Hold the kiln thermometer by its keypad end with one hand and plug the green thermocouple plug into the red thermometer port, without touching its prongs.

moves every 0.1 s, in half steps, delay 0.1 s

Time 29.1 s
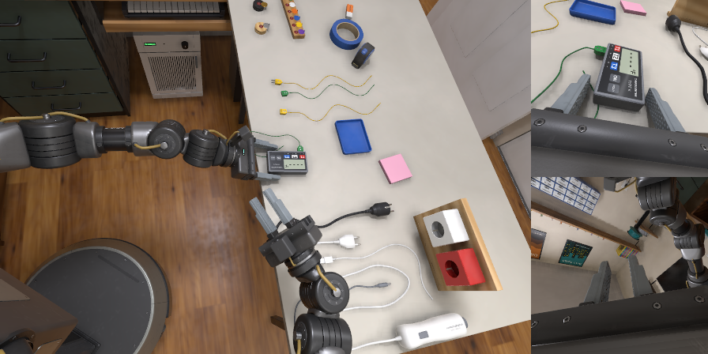C568 R516641294442488580439572467027e536628176 L535690332592539506507500400080e408661324

hold
L480486499
L458470497
L439458497
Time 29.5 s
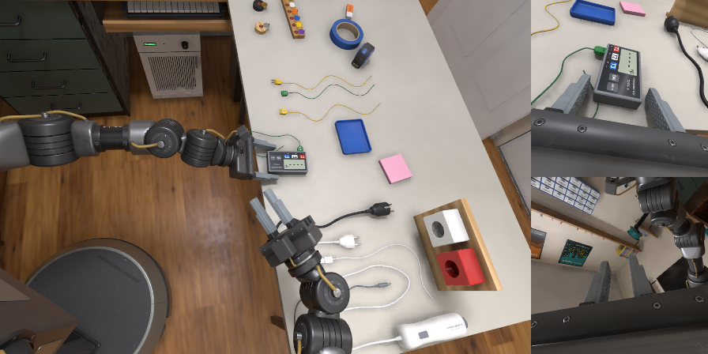C568 R517642294442488580439572467027e536628176 L533688332592539507507500400080e407662325

L432452495
L434454494502500499500
L439458495
L448464495
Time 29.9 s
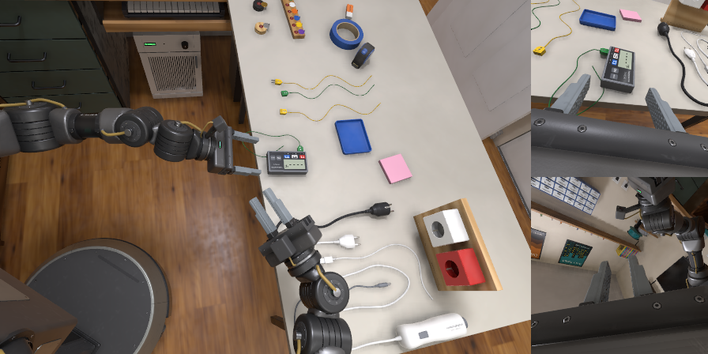C568 R516641294442488580439572467027e536628176 L519679331592539507508501400080e395668335

L458470497
L476482497
hold
hold
